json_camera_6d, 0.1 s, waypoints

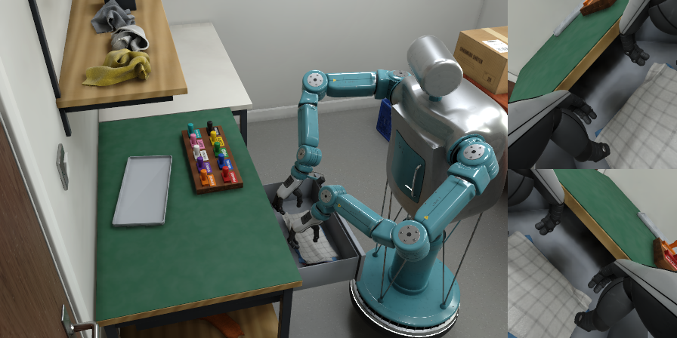R 135 143 1736, 18 74 65, -92 35 -15, 50, tips 15 15 124, 21 79 126, 4 80 125. L 177 247 1603, 18 77 62, 97 -23 0, 49, tips 15 -15 125, 21 -79 125, 4 -79 125. Base. Camera 1901, 1 -79 -61
{"right": {"position": [0.135, 0.143, 1.736], "rotation": [0.337, 0.575, -0.745, -0.925, 0.351, -0.147], "gripper": 0.050, "thumb": [0.015, 0.015, 0.124], "index": [0.021, 0.079, 0.126], "middle": [0.004, 0.080, 0.125]}, "left": {"position": [0.177, 0.247, 1.603], "rotation": [-0.144, -0.602, 0.786, 0.974, -0.228, 0.004], "gripper": 0.049, "thumb": [0.015, -0.015, 0.125], "index": [0.021, -0.079, 0.125], "middle": [0.004, -0.079, 0.125]}, "base": [0.000, 0.000, 0.000]}

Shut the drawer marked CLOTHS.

{"right": {"position": [0.138, 0.130, 1.726], "rotation": [0.344, 0.575, -0.743, -0.911, 0.395, -0.115], "gripper": 0.050, "thumb": [0.015, 0.014, 0.124], "index": [0.021, 0.079, 0.126], "middle": [0.004, 0.079, 0.125]}, "left": {"position": [0.180, 0.234, 1.593], "rotation": [-0.142, -0.603, 0.785, 0.961, -0.274, -0.037], "gripper": 0.050, "thumb": [0.015, -0.014, 0.125], "index": [0.021, -0.080, 0.125], "middle": [0.004, -0.079, 0.125]}, "base": [0.000, 0.000, 0.000]}
